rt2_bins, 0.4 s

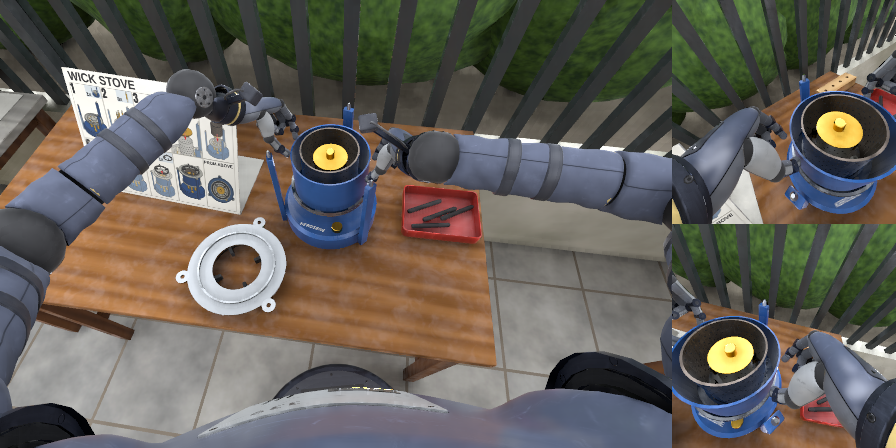R 544 -120 216, 16 39 -91, 93 -37 0, 27, tips 14 17 124, 15 76 125, 6 43 73, -10 40 65, -21 39 59. L 624 52 215, -20 -37 -91, -88 47 0, 21, tips 21 -23 124, 16 -74 125, 7 -44 74, -10 -40 66, -22 -39 60. Base. Head -5 60. Camera 116 -6 736, 50 -4 -87, -9 -100 0

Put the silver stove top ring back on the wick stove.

0 128 127 133 128 128 128 180 129 127 128 128 128 128 128 128 128 128 128 128 128 128 128 128 128 133 128 128 128 179 125 132 128 128 128 128 128 128 128 128 128 128 128 128 128 128 128 128 128 128
